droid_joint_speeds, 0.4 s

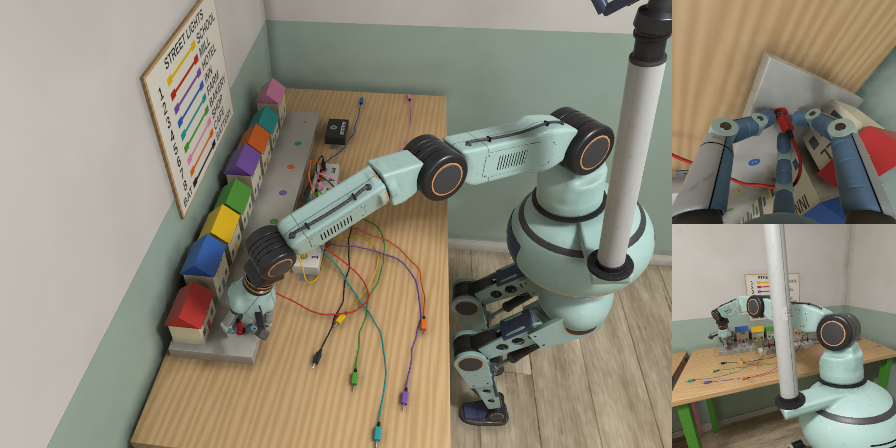R joints -35 67 31 -22 59 47, 641 396 819, 35 -2 -93, 93 -8 35, 23, tips 0 -19 147, 17 10 147, -17 10 147. Torso joints 211. Base. Camera 329 1077 1790, 11 -71 -69, -99 -13 -2

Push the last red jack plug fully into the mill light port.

[0.00, 0.02, -0.08, 0.01, 0.07, -0.01, 0.86, 0.000, 0.006, 0.000, -0.006, -0.005, 0.001, 0.005, -0.004, 0.001, 0.000, 0.000, 0.000, 0.000]
